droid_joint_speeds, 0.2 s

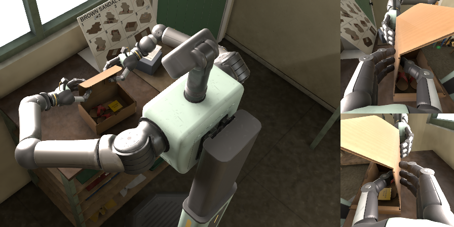R joints 35 40 -36 84 -64 27 114, 557 -79 1001, 6 96 -28, 100 -6 3, 8, tips 0 -14 144, 23 12 146, 0 12 146, -23 12 146. L joints 68 40 -91 75 -30 53 130, 571 37 1002, -15 -95 -27, -99 17 -3, 8, tips 0 13 143, 23 -13 145, 0 -12 146, -23 -12 146. Torso joints 812. Base. Camera -338 644 2348, 35 -47 -81, -73 -68 8

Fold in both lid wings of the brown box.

[-0.07, 0.05, 0.06, 0.07, 0.03, -0.02, 0.04, 0.94, 0.000, 0.000, 0.000, 0.000, -0.005, -0.005, 0.000, -0.008, 0.001, 0.000, -0.007, -0.002, 0.04, 0.01, -0.05, -0.05, -0.04, 0.10, -0.05, 0.93, 0.000, 0.000, 0.000, 0.000, 0.009, -0.003, 0.000, 0.005, -0.005, 0.000, 0.000, 0.000, 0.000, 0.000, 0.000, 0.00]
